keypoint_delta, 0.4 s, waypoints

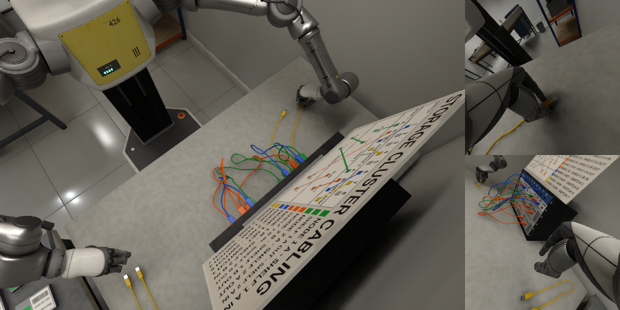R -325 748 -2, 25 97 4, 97 -25 -5, 8, tips 16 34 134, 17 68 135, 7 47 80, -11 43 71. L 310 925 627, 0 100 0, 91 0 -42, 4, tips 16 -35 134, 17 -63 135, 7 -49 68, -11 -47 60. Base. Camera 941, -1 93 38, 100 1 0

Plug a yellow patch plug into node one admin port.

R500500500496501500505499500t500500500i500501500m500501500r500500499 L500501500513500494486500507t498510500i498486500m500501508r500503507
